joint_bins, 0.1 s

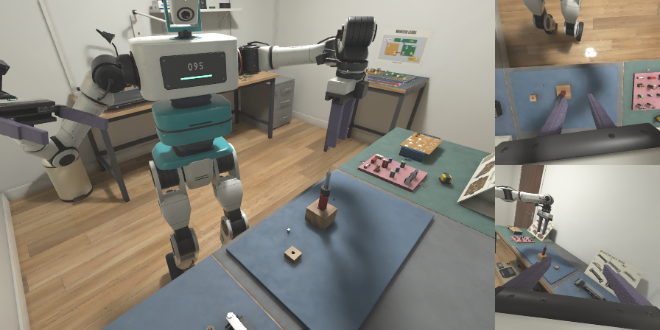R joints -9 39 56 126 -66 79 -45, 380 -324 355, 68 72 -15, 73 -64 22, 128. L joints 99 47 -82 88 -84 105 -117, 500 274 251, 0 0 -100, -35 94 0, 50. Torso joints 365. Base. Camera 950 -226 560, -76 38 -53, 45 89 -1

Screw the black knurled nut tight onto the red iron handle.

done
